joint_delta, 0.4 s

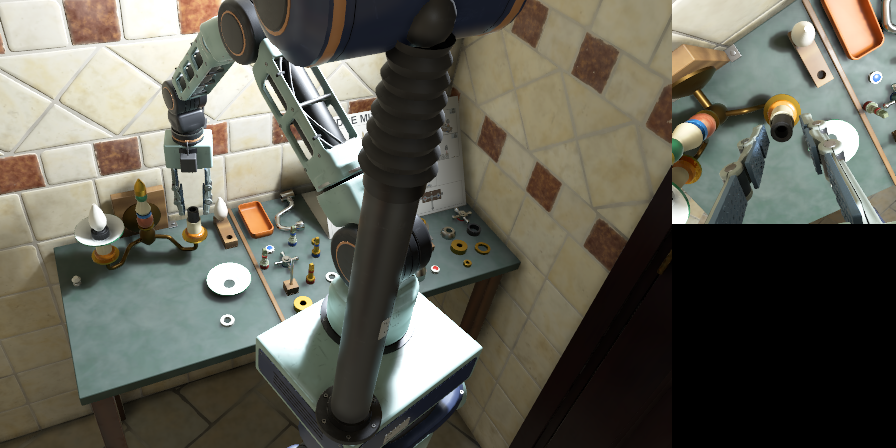R joints -1 49 -2 89 2 41 29, 584 0 159, 0 0 -100, -52 -85 0, 40. Torso joints 423. Base. Camera -355 473 1049, 53 -52 -67, -64 -76 9

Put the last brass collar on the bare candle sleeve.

R559411484592512500477509 B500500500
